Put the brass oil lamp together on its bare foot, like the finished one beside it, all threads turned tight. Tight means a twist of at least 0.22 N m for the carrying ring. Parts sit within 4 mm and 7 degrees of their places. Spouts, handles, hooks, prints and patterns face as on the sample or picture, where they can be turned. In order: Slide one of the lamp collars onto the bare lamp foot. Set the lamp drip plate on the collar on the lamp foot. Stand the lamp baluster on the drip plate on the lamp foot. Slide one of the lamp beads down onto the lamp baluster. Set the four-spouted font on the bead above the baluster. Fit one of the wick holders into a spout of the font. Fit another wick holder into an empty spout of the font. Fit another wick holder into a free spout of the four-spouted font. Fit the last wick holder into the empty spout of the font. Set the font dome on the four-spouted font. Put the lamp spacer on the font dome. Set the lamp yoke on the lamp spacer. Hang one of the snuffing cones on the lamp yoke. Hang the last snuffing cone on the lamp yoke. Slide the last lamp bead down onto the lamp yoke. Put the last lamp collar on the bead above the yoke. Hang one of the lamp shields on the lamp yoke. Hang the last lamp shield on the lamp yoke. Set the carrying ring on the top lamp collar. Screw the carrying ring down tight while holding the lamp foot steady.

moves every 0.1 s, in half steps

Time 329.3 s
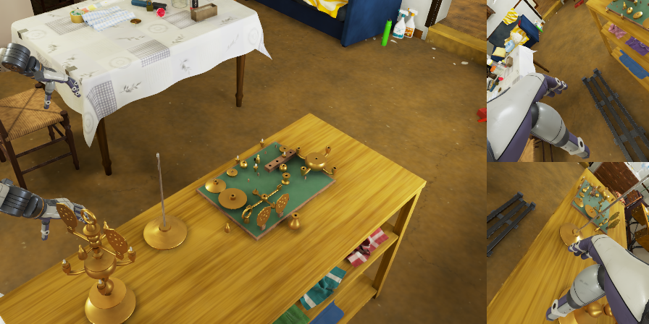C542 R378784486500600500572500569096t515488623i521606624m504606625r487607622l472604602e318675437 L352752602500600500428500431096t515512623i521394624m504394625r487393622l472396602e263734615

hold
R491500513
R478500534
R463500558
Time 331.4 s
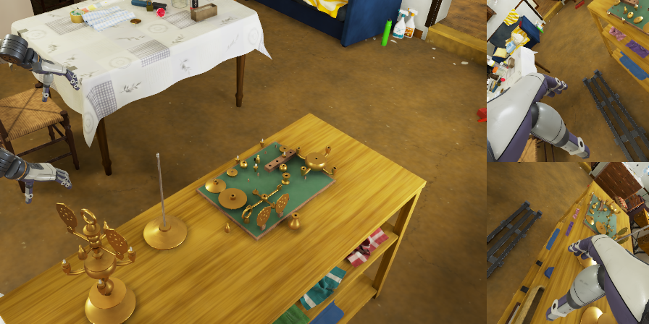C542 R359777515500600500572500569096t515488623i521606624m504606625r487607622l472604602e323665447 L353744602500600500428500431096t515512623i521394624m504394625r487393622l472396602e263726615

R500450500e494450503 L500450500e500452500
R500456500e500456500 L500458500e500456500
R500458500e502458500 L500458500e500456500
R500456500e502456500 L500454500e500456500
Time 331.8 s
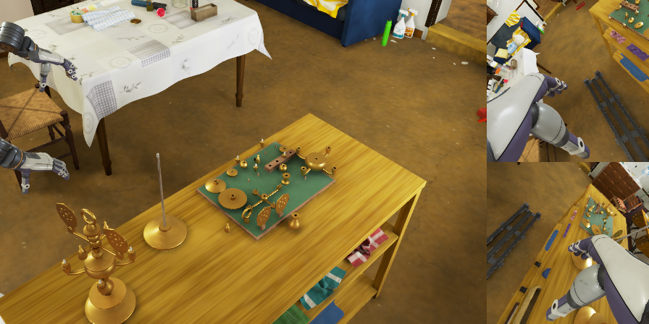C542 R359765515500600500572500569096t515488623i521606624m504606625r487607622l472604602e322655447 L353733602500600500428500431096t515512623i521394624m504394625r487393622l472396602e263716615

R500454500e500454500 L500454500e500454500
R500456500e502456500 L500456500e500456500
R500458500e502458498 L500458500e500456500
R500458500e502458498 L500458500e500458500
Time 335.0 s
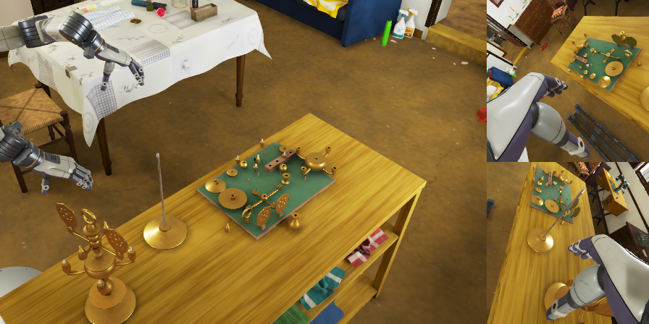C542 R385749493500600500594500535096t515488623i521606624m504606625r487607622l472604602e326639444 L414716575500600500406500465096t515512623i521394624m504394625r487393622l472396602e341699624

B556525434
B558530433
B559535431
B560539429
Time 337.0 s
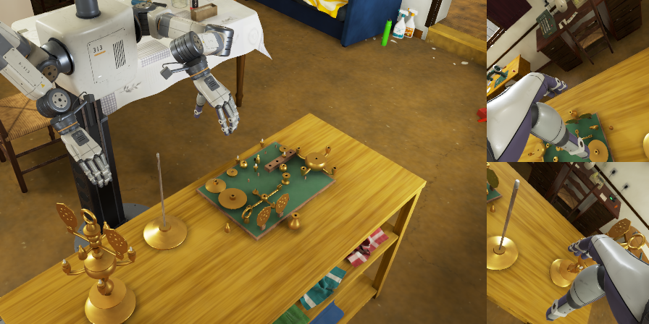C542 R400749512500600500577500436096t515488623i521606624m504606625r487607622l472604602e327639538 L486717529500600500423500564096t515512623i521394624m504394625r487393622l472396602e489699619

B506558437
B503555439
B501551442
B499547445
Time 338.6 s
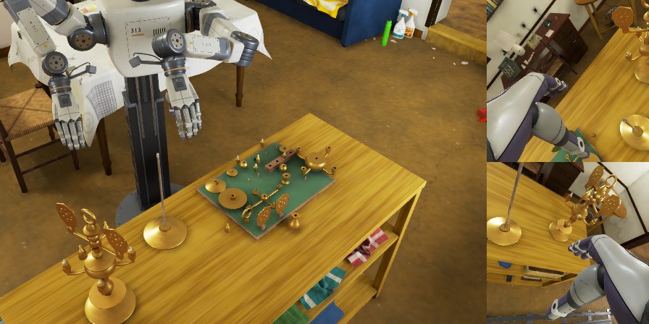C542 R378749552500600500538500408096t515488623i521606624m504606625r487607622l472604602e326639609 L461717527500600500461500592096t515512623i521394624m504394625r487393622l472396602e506699606

B499505492
hold
hold
hold
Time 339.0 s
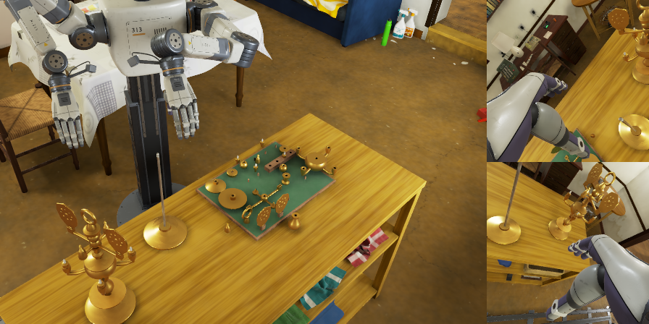C542 R377749553500600500537500407096t515488623i521606624m504606625r487607622l472604602e326639611 L460717527500600500463500593096t515512623i521394624m504394625r487393622l472396602e506699605

hold
hold
hold
hold
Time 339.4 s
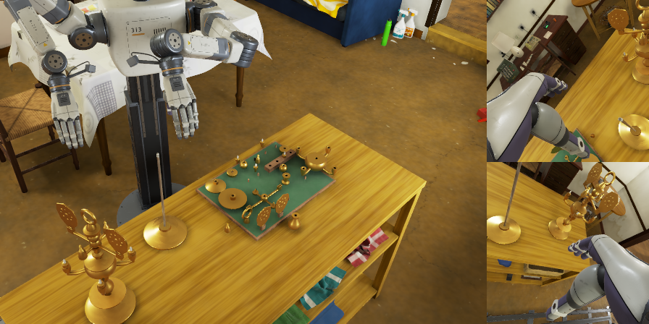C542 R377749554500600500537500407096t515488623i521606624m504606625r487607622l472604602e326639611 L460717527500600500463500593096t515512623i521394624m504394625r487393622l472396602e506699605

hold
hold
hold
hold
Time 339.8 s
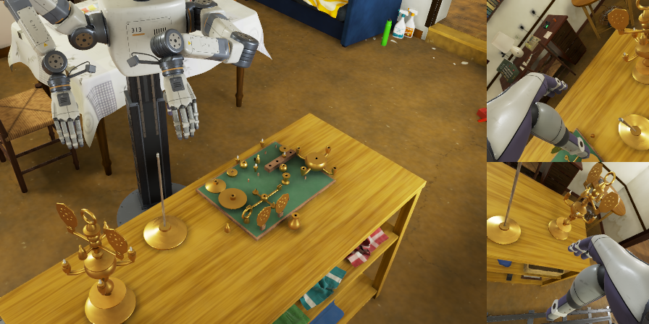C542 R377749553500600500537500407096t515488623i521606624m504606625r487607622l472604602e326639611 L460717527500600500463500593096t515512623i521394624m504394625r487393622l472396602e506699605

R499496494498500500500
R494492481496502500500e486508502
R486484464492504499500e473516503
R477476449488506501500e463524504
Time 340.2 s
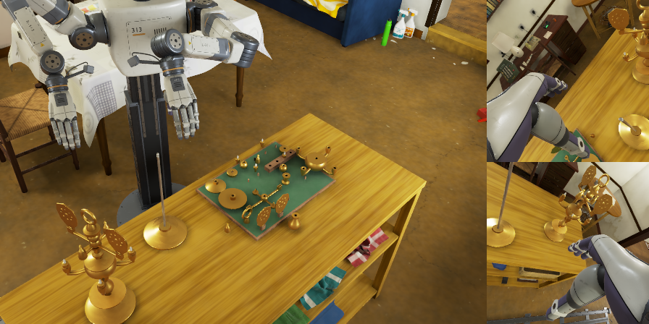C542 R376747549500600496536496407096t515488623i521606624m504606625r487607622l472604602e324640612 L460717527500600500463500593096t515512623i521394624m504394625r487393622l472396602e506699605

R469470436484510500500e453532505
R460466427484512500500e443542504
R450462420484514500500e437552505
R439462419488514501500e433564505
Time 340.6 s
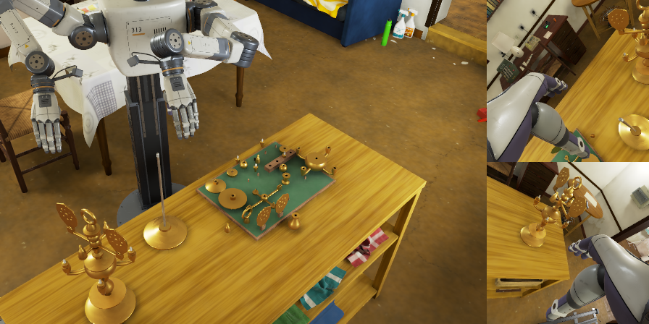C542 R367740533499599486528486405096t515488623i521606624m504606625r487607622l472604602e313648612 L460717527500600500463500593096t515512623i521394624m504394625r487393622l472396602e506699605

R430466420490516501500e429576504
R422474425496516500500e430586500
R421484435502514496500e432596498
R424496445509508493500e438604497
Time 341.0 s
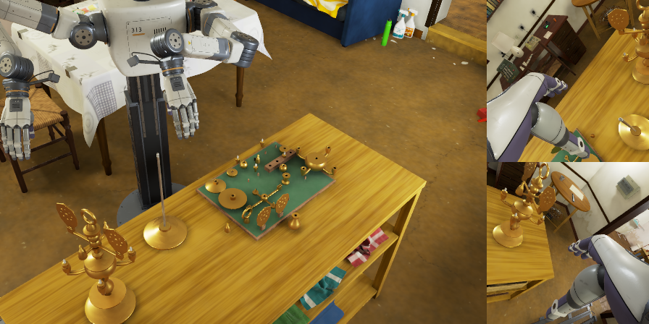C542 R352735519500599485518485403096t515488623i521606624m504606625r487607622l472604602e300664613 L460717527500600500463500593096t515512623i521394624m504394625r487393622l472396602e506699605

R430510456513502491500e449612490
R444522464519496488500e460618481
R461532474522488482500e470622479
R478538479521478476500e483622474
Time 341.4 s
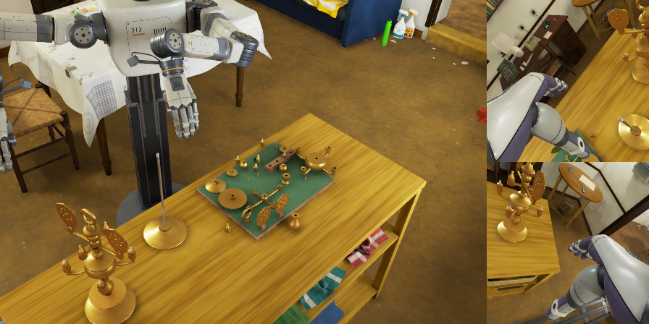C542 R342740513511599499521497402096t515488623i521606624m504606625r487607622l472604602e291688610 L460717527500600500463500593096t515512623i521394624m504394625r487393622l472396602e506699605

R498540486519470472500e495622469
R513538491516464468500e506616466
R529536495510458463500e516610466
R541528494502454460500e526600461
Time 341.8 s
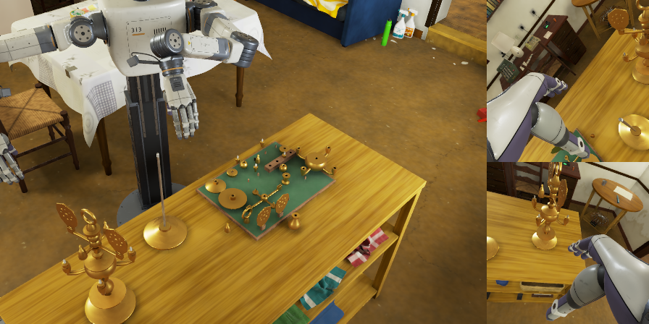C542 R346747512533593514545498411096t515488623i521606624m504606625r487607622l472604602e292711603 L460717527500600500463500593096t515512623i521394624m504394625r487393622l472396602e506699605

R549520495496454459500e535594460
R553514496492456461500e538582462
R553510498488460460500e540570464
R549504497488466462500e540560468
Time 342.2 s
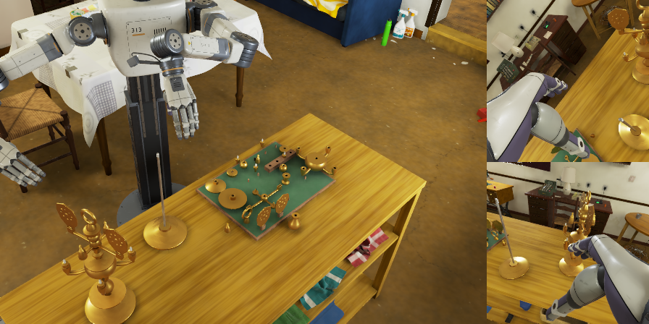C542 R357749511552583522566477428096t515488623i521606624m504606625r487607622l472604602e299728596 L460717527500600500463500593096t515512623i521394624m504394625r487393622l472396602e506699605

R542500499486472466500e537550472
R536498498487476472500e535540476
R530498499488482479500e528530481
R522498498492488485500e520518486
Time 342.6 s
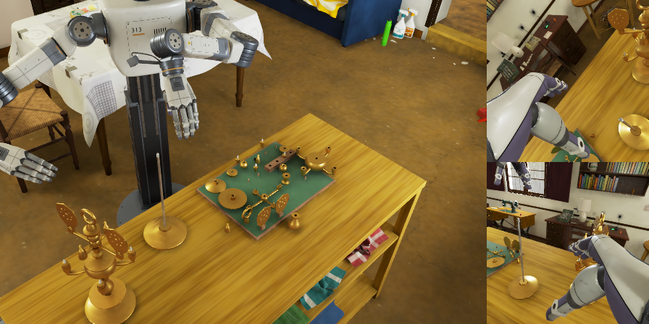C542 R365748511563574524570459442096t515488623i521606624m504606625r487607622l472604602e306737591 L460717527500600500463500593096t515512623i521394624m504394625r487393622l472396602e506699605

R512500499495494489500
hold
hold
hold
Li499500500m500508500r500502501
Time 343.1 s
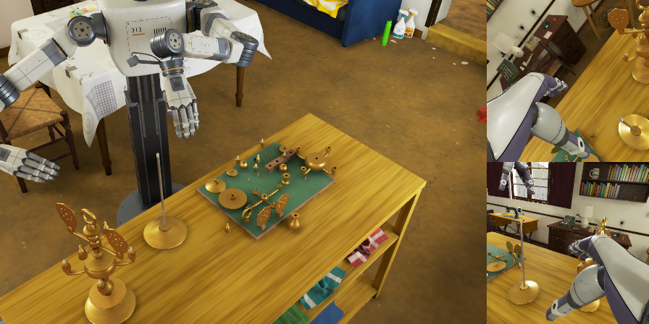C542 R366748511565572524570456443096t515488623i521606624m504606625r487607622l472604602e307738590 L460717527500600500463500593096t515512623i521394624m504394625r487393622l472396602e506699605

Li497500500m500530494r500525500l501510505
Li495500500m501552474r501555484l504540505
Lm502550454r502558458l507562483
Li497500500m502528459r502535447l506550456
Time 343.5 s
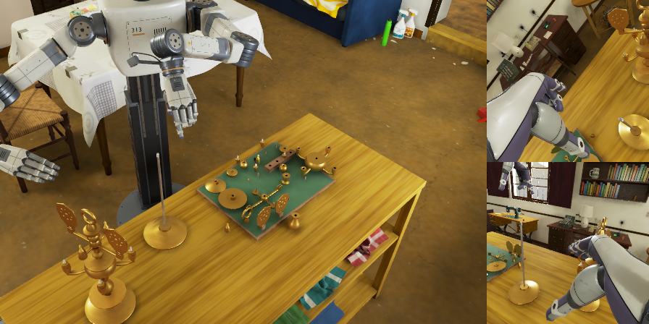C542 R366748511565572524570456443096t515488623i521606624m504606625r487607622l472604602e307738590 L460717527500600500463500593075t515512623i517396624m505448598r488449603l476440605e506699605

Lm501508477r501511464l503522457
Lm500501492r501501486l500501478
Lr500500496l500499494
L502504502t500494501i500511501m500500499l500499496
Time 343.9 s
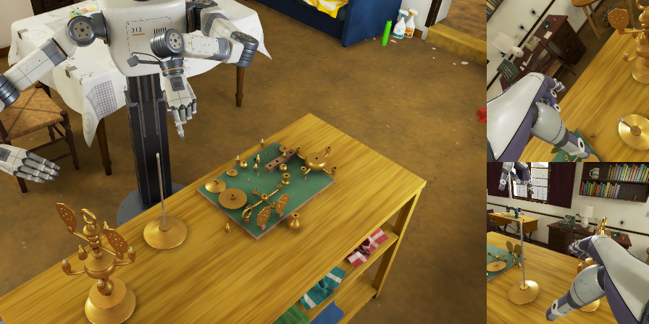C542 R366748511565572524570456443096t515488623i521606624m504606625r487607622l472604602e307738590 L460717527500600500463500593072t515512623i515395624m506456574r490460567l478461563e506699605

L510520515500500502500t500488501i500516501r500500499
L521542532498500504500t500485501i500514501
L533564550497500508500t500487500i500512500
L542580561497500510500t500488500i500506500
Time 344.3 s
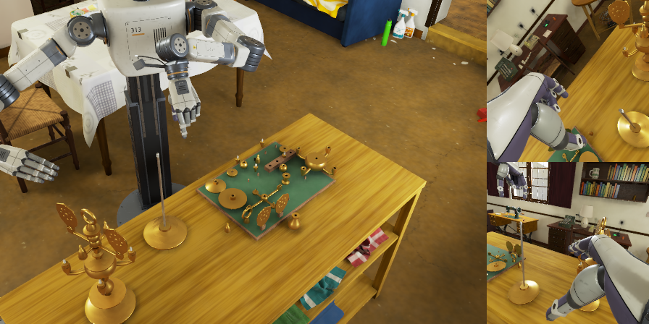C542 R365748511565572524570456443096t515488623i521606624m504606625r487607622l472604602e307738590 L463724533498600499463500593047t515496624i515413625m506456574r490460566l478461560e514706609

L545588565497500510500t500494500i500505500
L543588567497500508500t500499500i500501500
L541588567499500508500t500491500i501511500m500500499r500500499l501500499e571562568
L541588567497502510500t499500500i500501500m500501500r500500501l501500500e568558576
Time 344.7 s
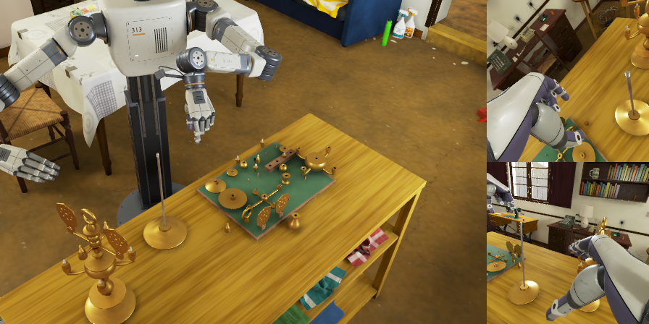C542 R366748511565572524570456443096t515488623i521606624m504606625r487607622l472604602e307738590 L472741546492600496463500593036t515489624i515420625m506456574r490460566l479461560e529720620

L543590567497502510500t500489499i500509499m500500499r500500499l500500499e567556586
L545590569497500510500t500502500i500495500m500500501r500500501l500500501
L545588567497500510500i500495500l500500501
L543590567497500510500l501500500
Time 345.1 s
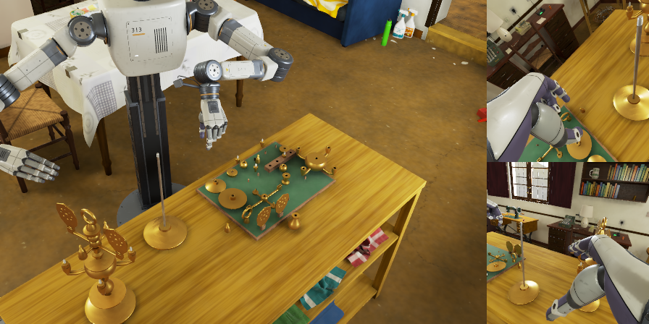C542 R366748511565572524570456443096t515488623i521606624m504606625r487607622l472604602e307738590 L480759559485599494463500593033t515486624i515420625m506456574r490460566l479461560e541731638

L543590567497500508500
L543588567499500508500l500500499
L543588567499500510500
L543588565497500510500e528508608
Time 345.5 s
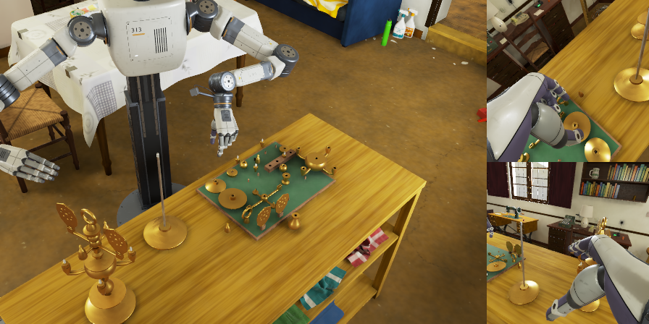C542 R366748511565572524570456443096t515488623i521606624m504606625r487607622l472604602e307738590 L488777573479597492463500593036t515488624i515418625m506456575r490460567l479461559e548738660

L545590567495500509500
L545590567495500509500
L543590567497500510500
L543590567497500508500
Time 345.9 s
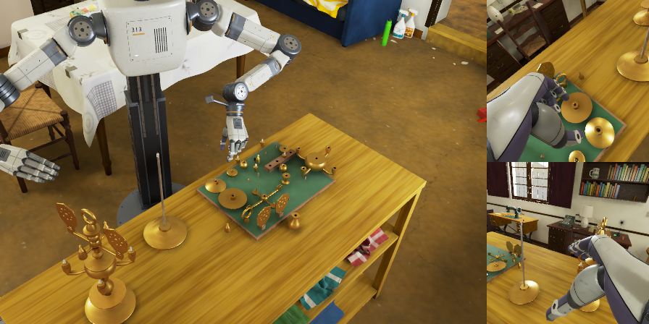C542 R366748511565572524570456443096t515488623i521606624m504606625r487607622l472604602e307738590 L497795586473596489463500593036t515489624i515418625m506456575r490460567l479461559e552738680

R500500500 L543590567497500508500
L541590565497502510500
L534592558497500510500
L523590547497500508500
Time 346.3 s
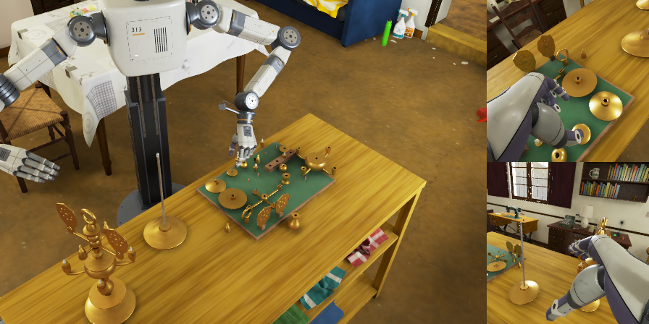C542 R366748511565572524570456443096t515488623i521606624m504606625r487607622l472604602e307738590 L504810598467594488464500593036t515489624i515418625m506456575r490460567l479461559e551736694

L505572525
L497552508e492524495
L494524497
L498510498
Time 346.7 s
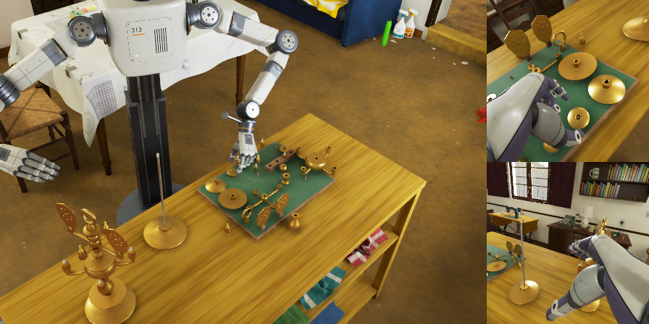C542 R366748511565572524570456443096t515488623i521606624m504606625r487607622l472604602e307738590 L505824602465593487464500593036t515489624i515418625m506456575r490460567l479461559e550740695

hold
hold
L500502500
L496516500
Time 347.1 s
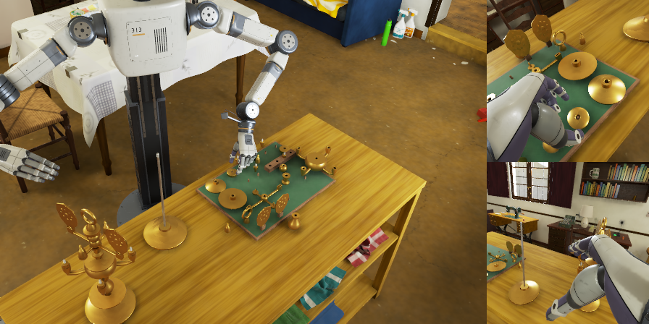C542 R366748511565572524570456443096t515488623i521606624m504606625r487607622l472604602e307738590 L505824602465593486464500593036t515489624i515418625m506456575r490460567l479461559e550740695

L492530499
L488536499
L490530499
L492518499
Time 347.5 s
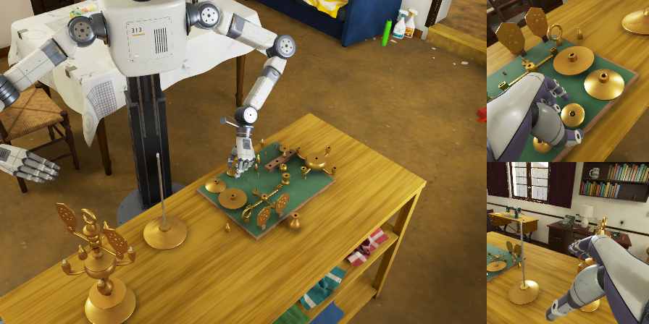C542 R366748511565572524570456443096t515488623i521606624m504606625r487607622l472604602e307738590 L503830602465593487464500593036t515489624i515418625m506456575r490460567l479461559e548745694

hold
L500500498
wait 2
Lt500495500i500505500
hold
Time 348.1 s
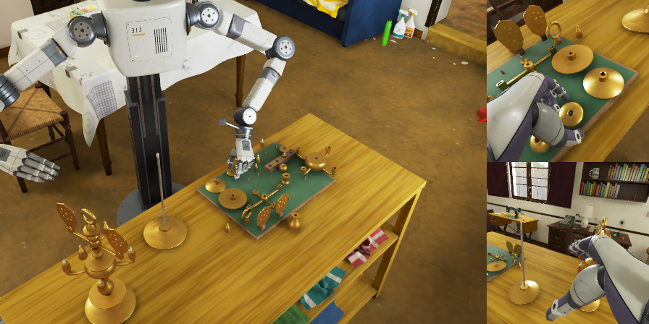C542 R366748511565572524570456443096t515488623i521606624m504606625r487607622l472604602e307738590 L503831602465593487464500593035t515488625i515419625m506456575r490460567l479461559e547746693

Lt500495500i500505500
Lt500496500i500505500
Lt500496500i500505500
Lt500496500i500505500
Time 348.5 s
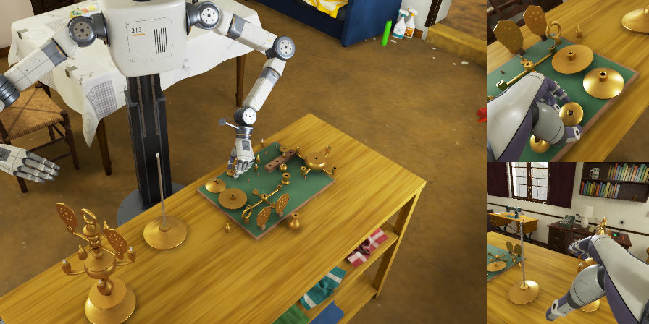C542 R366748511565572524570456443096t515488623i521606624m504606625r487607622l472604602e307738590 L503831602465593487464500593026t515482625i515425625m506456575r490460567l479461559e547746693

Lt500496500i500501500
Lt500496499i500504499m500500499r500500499
Lt501491498i501510498m500500497r500500497l500500498
Lt501486497i502515497l501500497
L500490500i501514497m500500497r500500497
L500474500t501486497i501514497m500500497r500500497l501499497
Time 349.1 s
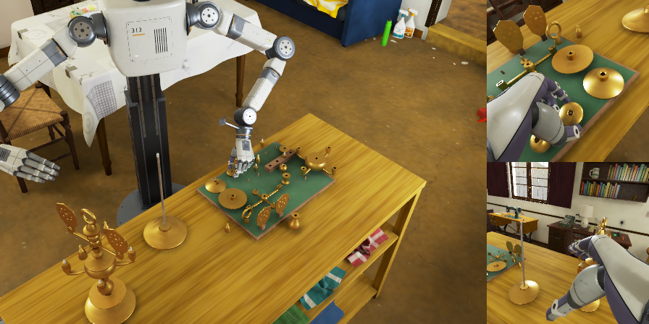C542 R366748511565572524570456443096t515488623i521606624m504606625r487607622l472604602e307738590 L503831602465593487464500593023t515480624i516428625m506456571r490460563l479461557e547746694

L498448498m500500497r500500497
L496424496m500500497r500500497l500500498
L488408483500502500500m500500497r500500497l500500498
L476402463
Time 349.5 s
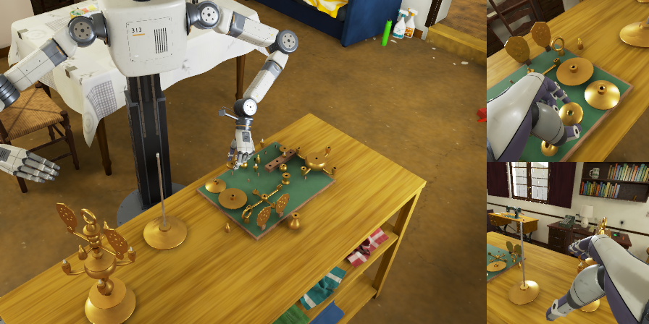C542 R366748511565572524570456443096t515488623i521606624m504606625r487607622l472604602e307738590 L502820601465593486464500593022t515480624i515428625m506456568r490460560l479460554e550739694

L464406446500504500500m500500497r500499497l500499498e509486457
L459408435500504500500e506496444
L457412433500504500500e502500432
L455414435500504500500m500499498r500499499l500499499
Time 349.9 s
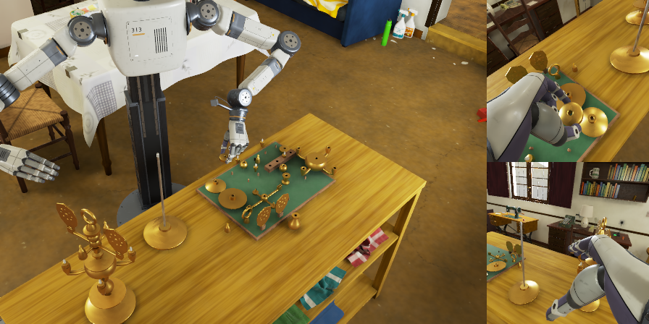C542 R366748511565572524570456443096t515488623i521606624m504606625r487607622l472604602e307738590 L494800589465593487466500594022t515480624i515428625m506456564r490459557l478459552e552738684

L455412435500504500500
L457412435500504502500
L457412433500504502500r499498499
L457412433500504500500
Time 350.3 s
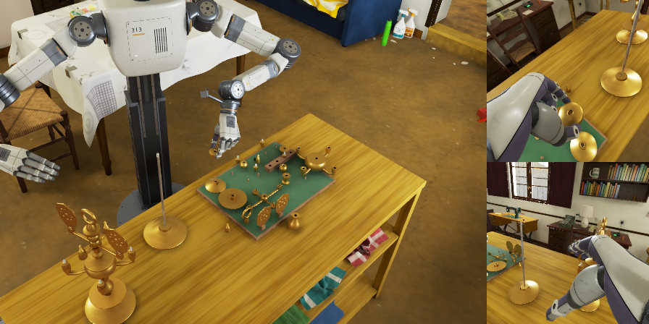C542 R366748511565573524570456443096t515488623i521606624m504606625r487607622l472604602e307738590 L487784577464593488468500595023t515480624i515428625m506455563r490458556l478458551e550738668

L457414435500504500500
L457412435498504500500e478478409
L457414435498504500500e474470409
L457412435500504500500
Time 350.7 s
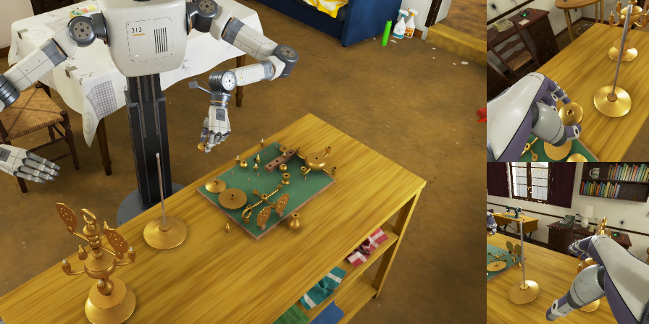C542 R366748511565573524570456443096t515488623i521606624m504606625r487607622l472604602e307738590 L477765562464593489472500596023t515480624i515428625m506455563r490457556l478458551e546735650

L457412435500504500500
R500500500 L455412435500504500500
L455416433498504500500
L454420428500504500500
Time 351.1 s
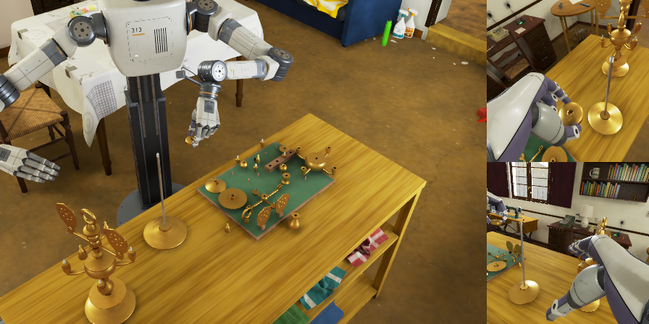C542 R366748511565573524570456443096t515488623i521606624m504606625r487607622l472604602e307738590 L468748549464593491474500597023t515480624i515428625m506455563r490457556l478458551e538728633

L450434424
L447454420500502500500e439464429
L450480428
L462496441
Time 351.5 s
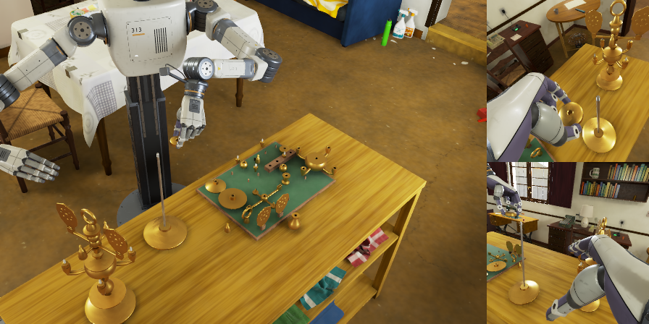C542 R366748511565573524570456443096t515488623i521606624m504606625r487607622l472604602e307738590 L458738534464593492476499597023t515480624i515428625m506455563r490457556l478458551e526721618

L478506465498500500500
L492504485
hold
hold
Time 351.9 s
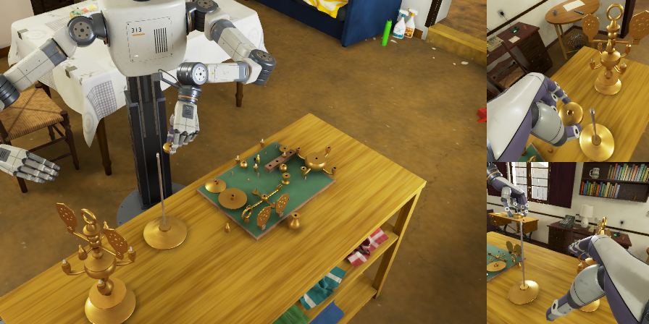C542 R366748511565572524570456443096t515488623i521606624m504606625r487607622l472604602e307738590 L455739529464593491476500597023t515480624i515428625m506455563r490457556l478458551e522721615

hold
L482500496
L467502492498500502500
L455502491
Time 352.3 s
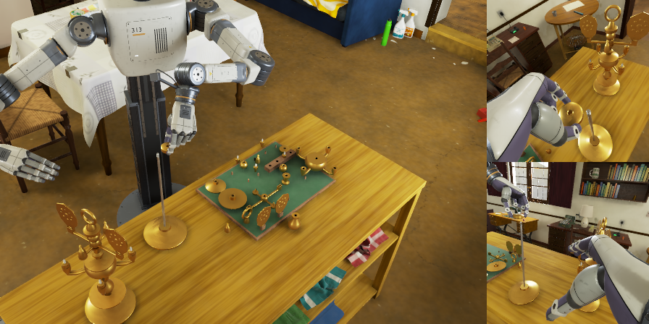C542 R366748511565573524570456443096t515488623i521606624m504606625r487607622l472604602e307738590 L452739529463593491476500597023t515480624i515428625m506455563r490457556l478458551e520721614

L459502491500500502500
L470504495500500502500
L484508496
L494514499
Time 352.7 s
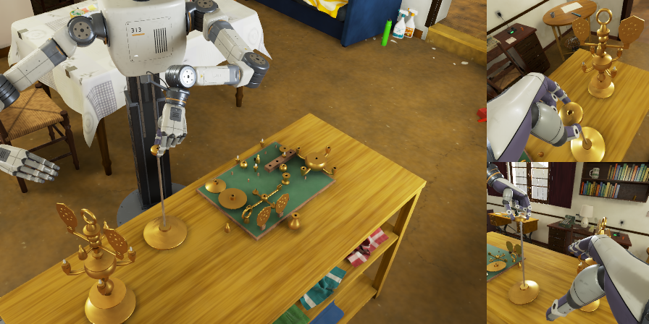C542 R366748511565572524570456443096t515488623i521606624m504606625r487607622l472604602e307738590 L446741527462592490476500597023t515480624i515428625m506455563r490457556l478458551e516722611

L498516500
L500522500
L500530500
L500554500e505522509
